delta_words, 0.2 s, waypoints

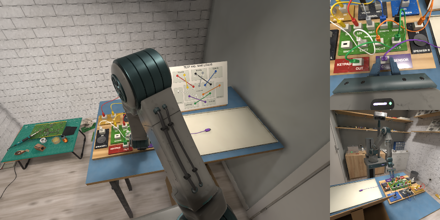R -118 682 498, -10 82 56, 98 -1 20, 26. Base. Head -16 43. Camera 1551, 0 68 73, 100 0 0

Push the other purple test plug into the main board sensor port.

R right 5 up 33 near 8 tipnear 1 ccw 2 tipright 2 B500500500
